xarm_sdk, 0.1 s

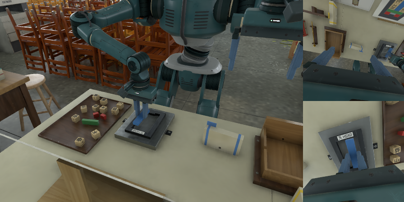R 416 -64 73, 0 0 -100, -3 -100 0, 21. L 482 282 346, 0 0 -100, 0 -100 0, 110. Base. Camera 967 240 538, -76 -36 -54, -42 91 -2
right.set_servo_cartesian([415.8, -63.9, 73.3, 179.8, 0.1, -1.7])
right.set_gripper_position(161)
left.set_servo_cartesian([481.6, 281.7, 346.5, 180.0, 0.0, 0.0])
left.set_gripper_position(850)
base.move(0.0, 0.0, 0.0)

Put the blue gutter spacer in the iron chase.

right.set_servo_cartesian([410.6, -55.6, 62.3, 179.7, -0.1, -0.2])
right.set_gripper_position(84)
left.set_servo_cartesian([481.6, 281.6, 346.5, 180.0, 0.0, 0.0])
